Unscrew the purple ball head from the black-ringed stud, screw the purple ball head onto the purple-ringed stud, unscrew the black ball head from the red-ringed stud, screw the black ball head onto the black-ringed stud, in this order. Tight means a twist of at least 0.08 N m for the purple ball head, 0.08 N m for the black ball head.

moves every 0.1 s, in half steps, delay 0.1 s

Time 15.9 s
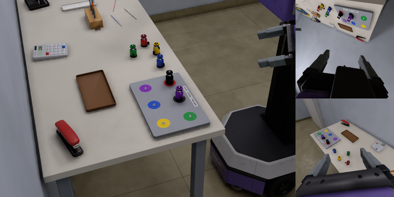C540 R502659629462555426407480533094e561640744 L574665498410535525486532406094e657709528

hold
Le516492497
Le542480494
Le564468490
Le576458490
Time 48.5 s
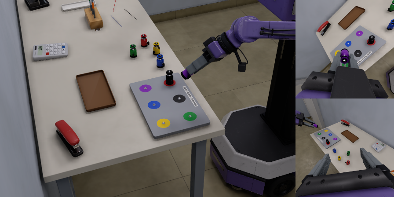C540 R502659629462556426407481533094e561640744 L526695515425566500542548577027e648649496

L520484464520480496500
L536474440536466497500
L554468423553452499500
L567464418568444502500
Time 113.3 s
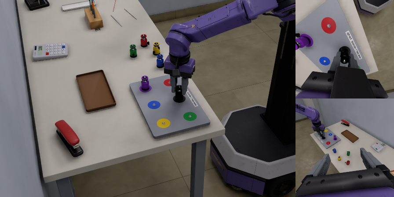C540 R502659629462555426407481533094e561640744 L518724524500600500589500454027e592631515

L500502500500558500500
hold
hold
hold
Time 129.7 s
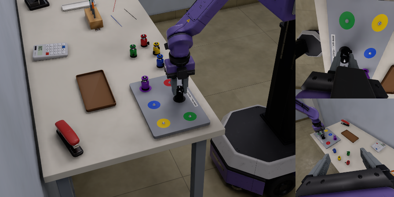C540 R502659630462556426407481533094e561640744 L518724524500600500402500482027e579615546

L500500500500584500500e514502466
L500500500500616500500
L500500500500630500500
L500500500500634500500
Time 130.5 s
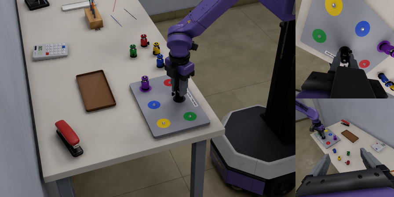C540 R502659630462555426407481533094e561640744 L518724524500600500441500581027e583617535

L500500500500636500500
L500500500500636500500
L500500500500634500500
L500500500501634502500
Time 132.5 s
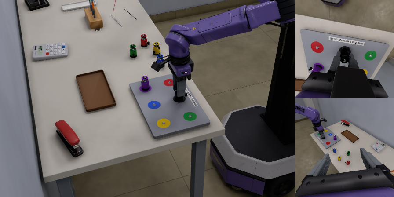C540 R502659630462556426407481533094e561640744 L518724524500600500519500402027e594638511

L500500500
L500500500500510500500
hold
hold
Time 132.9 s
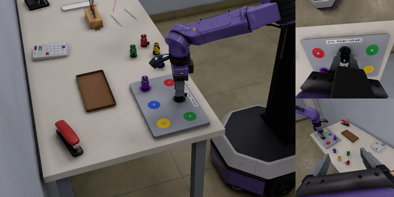C540 R502659629462556426407481533094e561640744 L518724524500600500505500400027e595638511

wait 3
L501502502
hold
hold
L501502502500502500511
hold
hold
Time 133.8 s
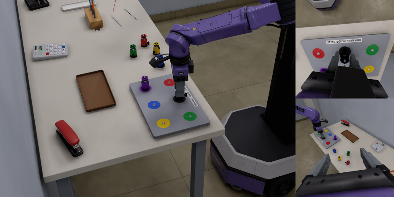C540 R502659629462556426407481533094e561640744 L518725524500600500504500400038e595638511

hold
L499498498500500500518
L500486497
L500474500500500500514
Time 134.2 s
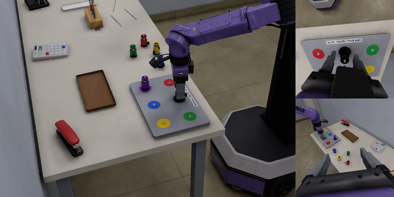C540 R502659629462556426407481533094e561640744 L518725524500600500504500400056e595638511

L500464500499500506500
L498462501496500511500e523486487
L500454500492500519500
L500442500490500526500
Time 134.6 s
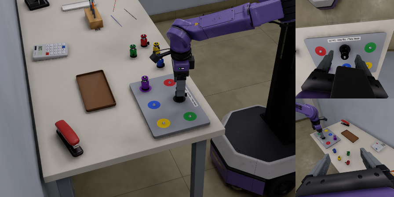C540 R502659630462555426407481533094e561640744 L518718524495600498504498400070e598635509

L506426501488500536500
L511416504487500541500
L521412506484500544500
L527412511484500544500e596484466
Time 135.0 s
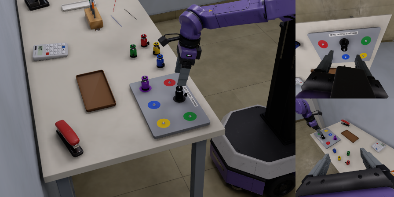C540 R502659629462555426407481532094e561640744 L519708524477597492505493400070e606631505

L534414514484500544500
L540418514485500545500
L543426514486500543500
L541438516486500537500
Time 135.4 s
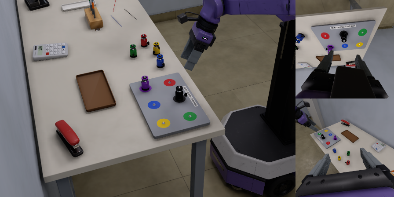C540 R502659629462555426407481533094e561640744 L525692527451585482508484402070e626630499

L533454515490500529500
L522470511494500518500
L512484506498500510500
hold
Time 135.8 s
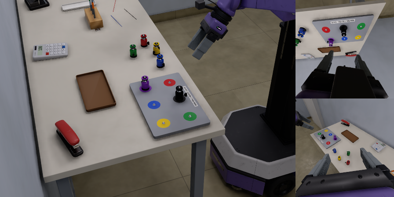C540 R502659630462555426407481533094e561640744 L530686529440577479510481402070e633633497

hold
hold
hold
hold
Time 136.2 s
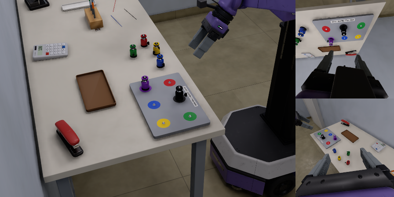C540 R502659629462556426407481533094e561640744 L530685529439577479511481402070e634634497

hold
hold
hold
hold
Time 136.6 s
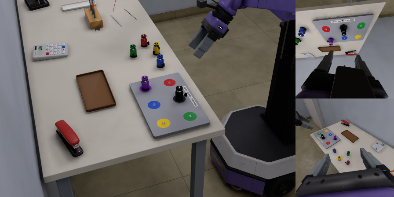C540 R502659629462556426407481533094e561640744 L530685529440577479511481402070e634634497

done
